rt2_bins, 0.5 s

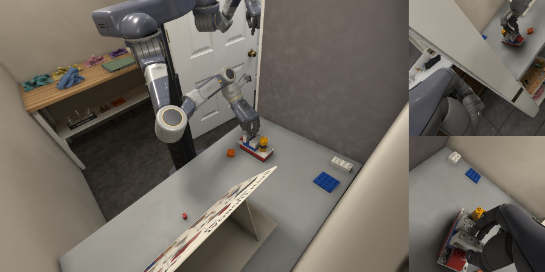R 435 -115 100, 2 -1 -100, 93 -36 3, 23, tips 15 28 125, 23 66 125, 6 66 125, -10 40 66, -21 38 59. L 282 301 349, 1 0 -100, -77 64 0, 0, tips 21 -44 80, 17 -48 125, 6 -43 75, -10 -41 66, -23 -38 59. Base. Camera 649 -700 651, -45 58 -67, 85 51 -13

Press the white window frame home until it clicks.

0 128 128 144 128 128 128 193 128 128 128 128 128 128 128 128 128 128 128 128 128 128 128 128 128 128 128 128 128 255 128 128 128 128 128 128 128 128 128 128 128 128 128 128 128 128 128 128
